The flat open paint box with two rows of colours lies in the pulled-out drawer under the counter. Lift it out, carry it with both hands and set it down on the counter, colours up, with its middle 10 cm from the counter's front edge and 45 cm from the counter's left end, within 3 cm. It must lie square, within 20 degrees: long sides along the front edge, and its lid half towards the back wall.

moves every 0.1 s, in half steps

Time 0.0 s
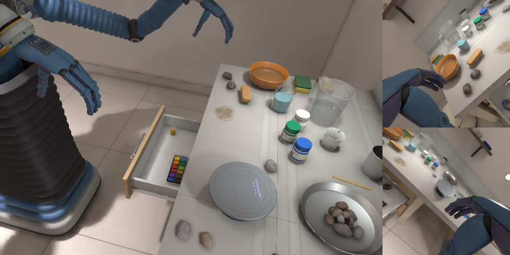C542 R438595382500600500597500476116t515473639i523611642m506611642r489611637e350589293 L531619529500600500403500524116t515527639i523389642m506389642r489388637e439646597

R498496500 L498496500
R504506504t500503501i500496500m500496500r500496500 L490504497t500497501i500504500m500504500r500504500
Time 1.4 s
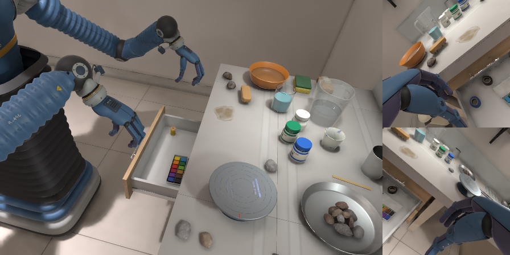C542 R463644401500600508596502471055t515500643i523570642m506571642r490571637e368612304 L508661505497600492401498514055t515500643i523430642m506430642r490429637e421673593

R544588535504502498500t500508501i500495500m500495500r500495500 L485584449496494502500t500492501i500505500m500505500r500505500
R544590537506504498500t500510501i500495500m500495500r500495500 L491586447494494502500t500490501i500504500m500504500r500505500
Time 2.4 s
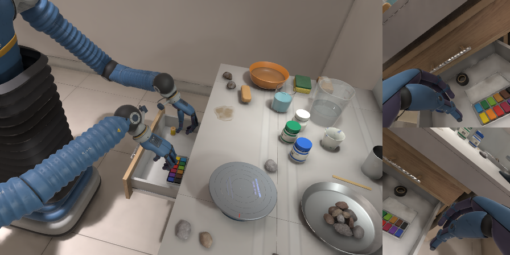C542 R489694421501599515594504467029t515519644i523563642m506563642r490565637e385639324 L507709477496599485400496506028t515480645i523437642m506437642r490435637e407693575

R544590535m500501501e527548552 L500596474
R538588531e523546550 L499592482
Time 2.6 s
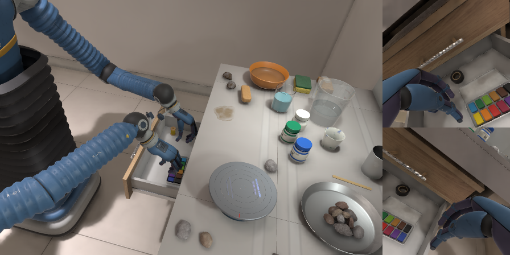C542 R493704425501599515594504467029t515520644i523564642m506564642r490565637e388643329 L507720474496599485400496506030t515481645i523436642m506436642r490435637e404696572

R531582524e517542543 L497586490
R523572518e510536535 L498572496
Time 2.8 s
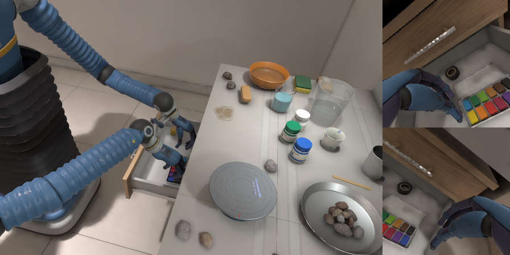C542 R496713427501599515594504467029t515520644i523564642m506564642r490565637e390648334 L507729474496599485400496506030t515481645i523436642m506436642r490435637e402698571

R513560511e504532528 L498560498
R506544504e501524520 L498544500
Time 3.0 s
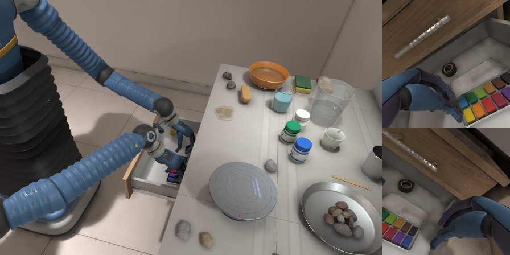C542 R498719428501599515594504467029t515520644i523564642m506564642r490565637e390651336 L507735473496599485400496506030t515481645i523436642m506436642r490435637e400699571

R502530504e499518514 L498530500500500500500
R502516502e499510508 L500516500
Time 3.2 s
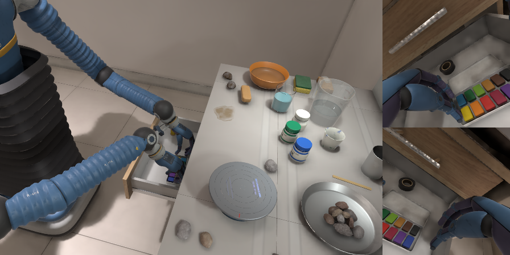C542 R498722428501599515594504467029t515520644i523564642m506564642r490565637e390652338 L507738473495599485400496506030t515481645i523436642m506436642r490435637e399700570

hold
hold
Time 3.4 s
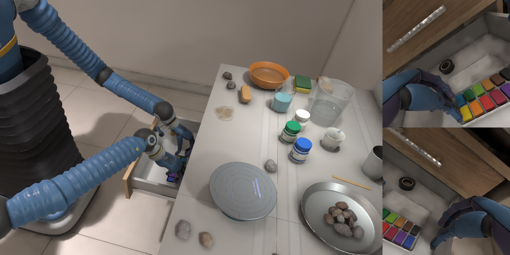C542 R498723428501599515594504467029t515520644i523564642m506564642r490565637e390653338 L507739473495599485400496506030t515481645i523436642m506436642r490435637e399700570

hold
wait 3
R498494500 L498492500
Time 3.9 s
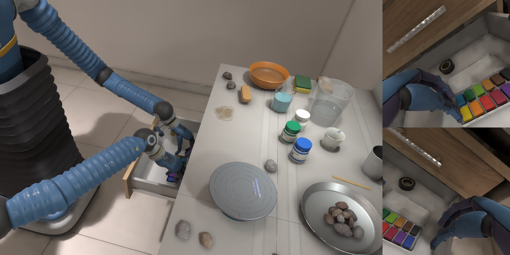C542 R498723428502599515594504467029t515520644i523564642m506564642r490565637e390653338 L507739473496599485400496506030t515481645i523436642m506436642r490435637e399700570

hold
R498494500
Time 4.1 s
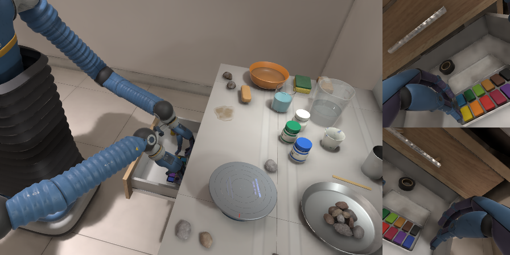C542 R498722428502599515594504467029t515520644i523564642m506564642r490565637e390653338 L507738473496599485400496506030t515481645i523436642m506436642r490435637e399700570

hold
hold
R498498500 L498508500
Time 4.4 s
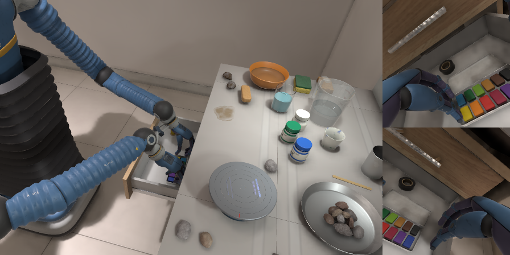C542 R498722428502599515594504467029t515520644i523564642m506564642r490565637e390653338 L507738473496599485400496506030t515481645i523436642m506436642r490435637e399700570

R496500500 L496518500
L494520500
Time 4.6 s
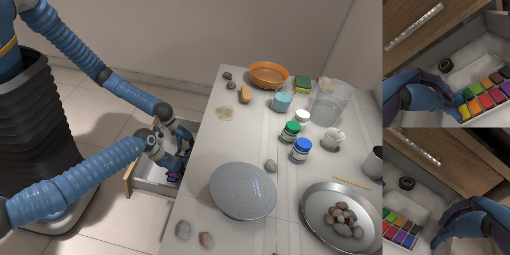C542 R498723428501599515594504467029t515520644i523564642m506564642r490565637e390653338 L507741473496599485400496506030t515481645i523436642m506436642r490435637e398700570

R498498504 L496512502
R501498512 L499506510500498500500
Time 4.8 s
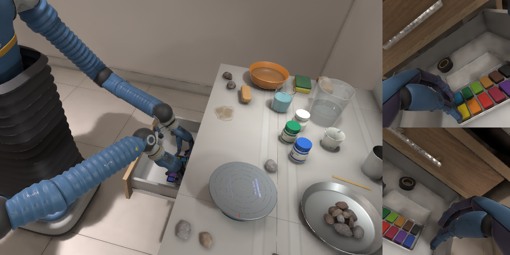C542 R498723429502599515594504467029t515520644i523564642m506564642r490565637e390653338 L507742474496599485400497506030t515481645i523436642m506436642r490435637e397701570

R503498520 L503504520
R506496526 L506502528
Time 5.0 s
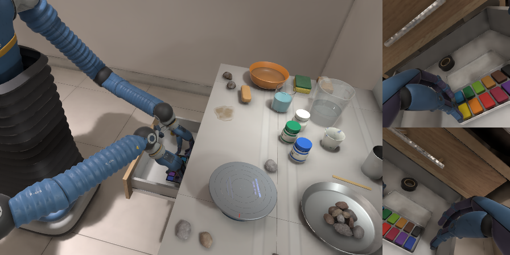C542 R498723431502599515594504467029t515520644i523564642m506564642r490565637e391654339 L507742476496599485400496505031t516482645i523436642m506436642r490435637e397701571

R506496528 L506500530t498500500
R503496520 L503500522
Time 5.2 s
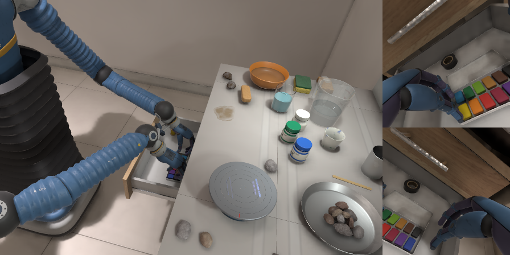C542 R499723434501599515594504467029t515520644i523564642m506564642r490565637e392654342 L508742479496599485400496505031t516482645i523437642m506436642r490435637e397700573

L501500510t497499500
R500496500500500498500
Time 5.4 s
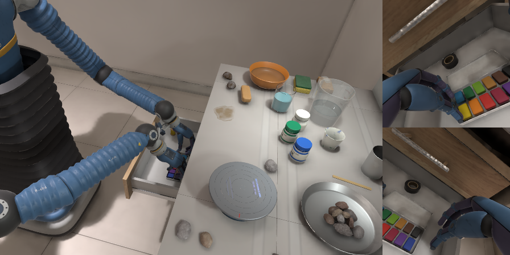C542 R499723434502599515594504467029t515520644i523564642m506564642r490565637e393655342 L508742479495599485400496505031t516482645i523437642m506436642r490435637e397700573

hold
Li501499501
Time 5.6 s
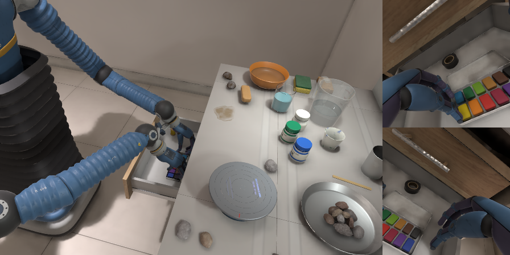C542 R499723434502599515594503467029t515520644i523564642m506564642r490565637e393655342 L508742479496599485400496505031t515482645i523437642m506436642r490435637e397700573

Lt498498500
R498498500
R494510502 L498492502500502498500
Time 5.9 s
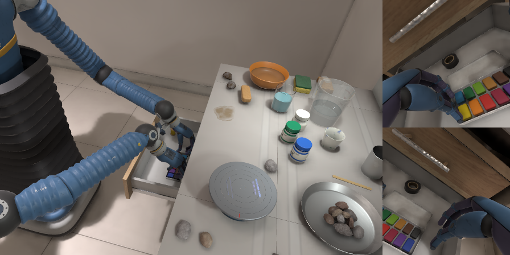C542 R499723434502599515594503467029t515520644i523564642m506564642r490565637e393655342 L508742479496599485400496505030t515482645i523436642m506436642r490435637e397700573

R492524501500502500500e498510506 L500484502
R490534503500504500500e497516510 L503480510500504500500
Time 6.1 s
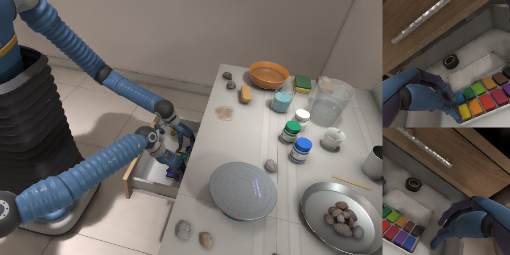C542 R498727435502599515594503466029t515520644i523564642m506564642r490565637e392656343 L508741480496599485400497506030t513480645i524436643m506436642r490435637e397700574

R490542503500504500500e495522516 L503480520500506500500
R490554503500504500500e493528520 L502498524500506500500t501501500
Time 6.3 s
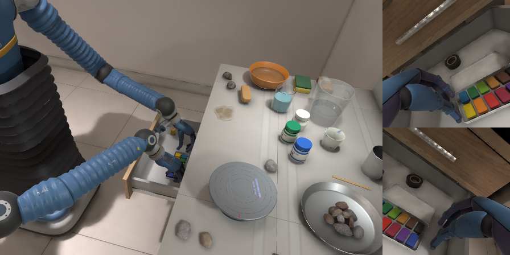C542 R497732435502599515594503465029t515520644i523564642m506564642r490565637e392658344 L508739482496599485400497508030t513480645i524436643m506436642r490435637e397699576

R494556502500506500500e493528522 L503514520500506500500
R498554502e495528522 L501526510
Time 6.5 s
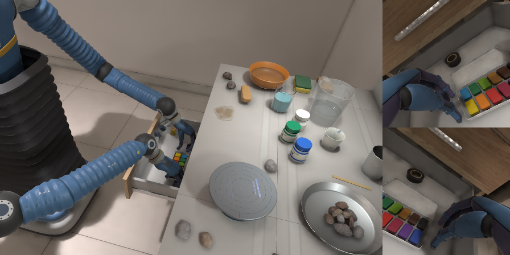C542 R497739435502599515593504463029t515520644i523564642m506564642r490565637e391661346 L509742484495599485401497510030t514481645i524436643m506436642r490435637e397698578

R500544502e497522520 L498522498t501500500
R499532508e501516518 L495514488
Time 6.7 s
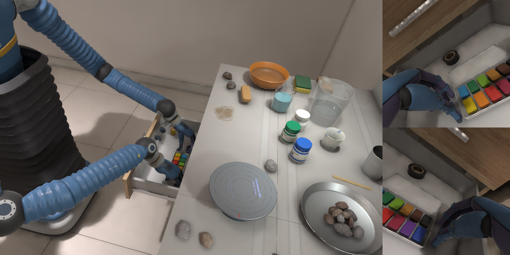C542 R497744436502599515593504463029t515520644i523564642m506564642r490565637e390663347 L509745483495599485401496510030t515481645i524436643m506436642r490435637e397698578

R503516514 L497502486
R503506516 L497500488i499500499
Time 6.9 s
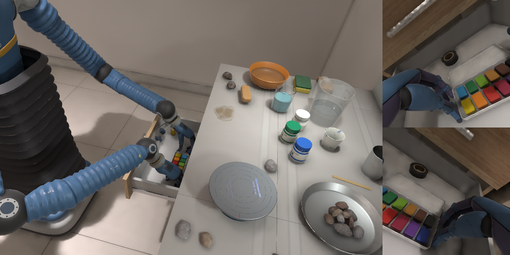C542 R498745437502599515593504462029t515520644i523563642m506564642r490565637e391664349 L509745483495599485401497510030t514481645i523436643m506437642r490435637e397699577

R501500514t500499500 L495498490
L495498490t501500500
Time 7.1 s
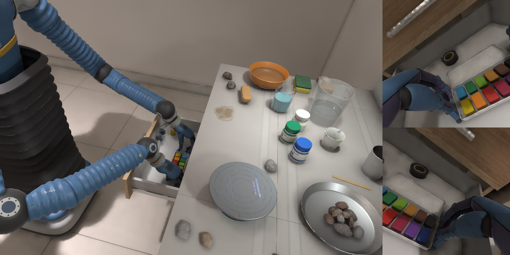C542 R498745437503599515592503462029t514520644i522563642m506564642r490565637e391664350 L508745482495599486401497510030t513481644i522436642m506436642r490435637e396699576

Ri501501501 Li501501500m500499500
Rt501499500
Ri501502501 Lt503500500i502501500
R497498508t502499500i502502501 L495496490
R497490508 L495488490
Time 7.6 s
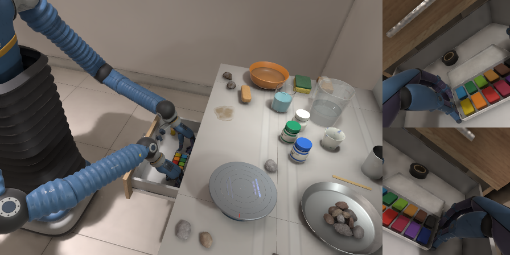C542 R498745437503599515592503462029t514519644i522563642m506564642r490565637e391665350 L508745482495599486401497510030t513481644i522436642m506436642r490435637e396699576

R497478508t502498500 L495478490t503501500i502501500m500499501
R495462510i502502501 L493462490t503501500e512492503
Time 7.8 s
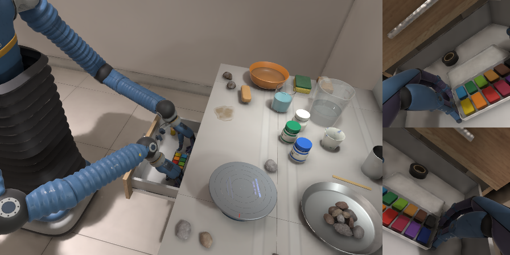C542 R498744437502599515592503462029t514520644i522564642m506564642r490565637e391664350 L508744482495599486401497509030t514481644i522436642m506436642r490435637e397699577

R493450510 L491450489t503501500i502501500m500501500
R489438509t503497500 L487440489t503501500
